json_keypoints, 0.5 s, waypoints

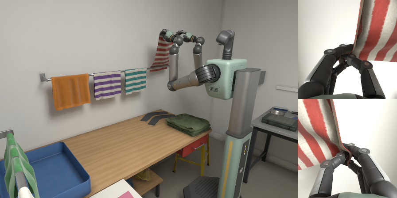R 598 -82 1631, 94 20 28, -27 -7 96, 0, tips 0 -5 145, 23 -8 142, 0 8 149, -23 -12 139. L 595 120 1630, 94 -20 29, 28 -6 -96, 0, tips 0 -3 141, 23 7 142, 0 -13 151, -23 11 139. Base. Camera -581 1300 1550, 72 -63 -30, -65 -76 1
{"right": {"points": [484.8, -106.1, 1596.9, 600.3, -81.8, 1621.0, 594.9, -83.1, 1640.2], "thumb": [0.0, -4.5, 144.5], "index": [23.0, -8.4, 142.4], "middle": [0.0, 8.4, 149.3], "ring": [-23.0, -12.2, 139.5]}, "left": {"points": [482.6, 144.4, 1595.6, 597.8, 119.8, 1620.5, 592.2, 121.0, 1639.7], "thumb": [0.0, -3.3, 141.0], "index": [23.0, 7.1, 142.4], "middle": [0.0, -13.1, 150.7], "ring": [-23.0, 11.4, 139.3]}, "base": [0.0, 0.0, 0.000]}

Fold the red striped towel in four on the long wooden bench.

{"right": {"points": [477.8, -105.6, 1631.2, 592.7, -81.2, 1657.9, 586.8, -82.5, 1677.0], "thumb": [0.0, 21.6, 126.8], "index": [23.0, -14.7, 138.5], "middle": [0.0, -15.2, 138.2], "ring": [-23.0, -13.1, 138.8]}, "left": {"points": [475.6, 146.6, 1629.8, 590.3, 122.2, 1657.3, 584.1, 123.4, 1676.9], "thumb": [0.0, -21.2, 127.5], "index": [23.0, 12.9, 138.9], "middle": [0.0, 14.7, 137.7], "ring": [-23.0, 11.6, 138.9]}}
